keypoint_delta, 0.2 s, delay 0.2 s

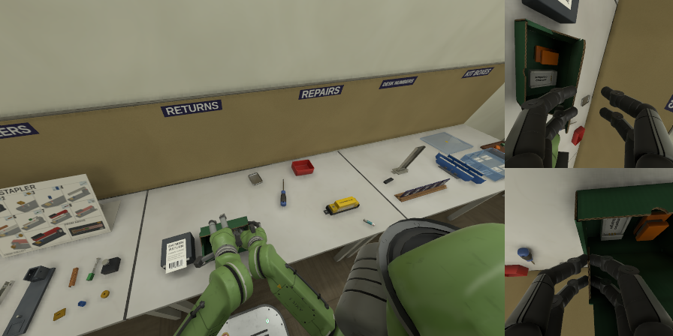R -17 682 322, -20 68 70, -97 -3 -24, 0, tips 19 -6 145, 18 6 145, -18 6 146, -18 -6 145. L -105 567 270, -24 58 78, -35 -80 49, 35, tips 18 25 146, 18 -26 146, -18 -25 147, -18 26 146. Base. Camera 807, 0 71 71, 100 0 0

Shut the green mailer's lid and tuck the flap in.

R500501500500499501500499501t500527482i499462472m499461470r499537473 L505498519514500505491495503t500500500i500500500m500500500r500500500 B500500500
